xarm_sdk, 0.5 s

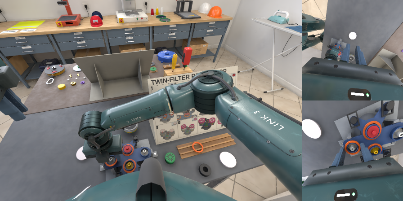R 304 149 78, -1 0 -100, 14 -99 0, 47. L 325 332 318, 0 0 -100, 91 42 0, 17. Base. Head 0 45. Camera 111 0 570, 71 0 -70, 0 -100 0
right.set_servo_cartesian([303.9, 149.2, 78.4, -179.8, 0.5, 8.0])
right.set_gripper_position(360)
left.set_servo_cartesian([325.0, 331.8, 317.7, 179.8, -0.1, 114.6])
left.set_gripper_position(134)
base.move(0.0, 0.0, 0.0)
head.move(0.0, 44.7)

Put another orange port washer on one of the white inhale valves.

right.set_servo_cartesian([304.2, 149.2, 68.8, -179.8, 0.4, 8.0])
right.set_gripper_position(339)
base.move(-0.2, 0.0, 0.0)
